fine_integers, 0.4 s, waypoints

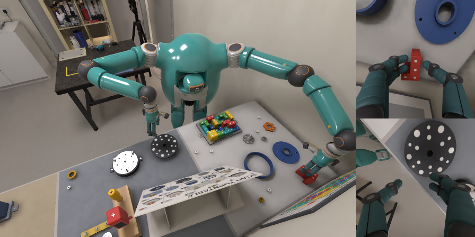R 373 -184 111, 0 1 -100, 99 -15 0, 56, tips 0 -37 146, 12 36 147, -12 36 147. L 548 537 67, 0 1 -100, -67 74 0, 30, tips 0 24 145, 12 -23 147, -12 -23 146. Base. Camera 872 -31 787, -64 -4 -76, -4 100 -2
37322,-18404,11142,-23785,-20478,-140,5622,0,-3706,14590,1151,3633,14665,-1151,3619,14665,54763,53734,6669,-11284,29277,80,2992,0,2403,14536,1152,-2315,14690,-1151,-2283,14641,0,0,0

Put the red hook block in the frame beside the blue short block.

37317,-18401,11139,-23785,-20479,-140,5638,0,-3651,14590,1151,3670,14668,-1152,3654,14669,54753,53731,6445,-11285,29280,81,345,0,1526,14535,1151,-1230,14695,-1151,-1416,14643,5,-4,-1
